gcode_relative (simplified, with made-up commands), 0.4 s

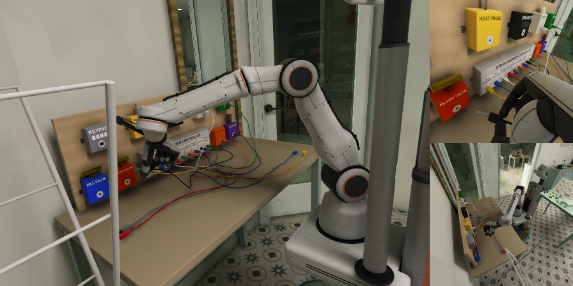R 643 309 114, 39 17 -90, 39 -92 -1, 1, tips 25 50 154, 26 82 156, 9 64 89, -14 61 79, -31 59 72. Base. Camera -161 821 485, 65 -70 -30, -75 -65 -10

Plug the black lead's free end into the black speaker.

G91 G1 X-17.1 Y-78.6 Z45.6 A0.1 B-0.2 C-6.7 S0.0
M100 (thumb) 0.4 1.1 -0.6
M100 (index) 0.2 -1.1 -0.6
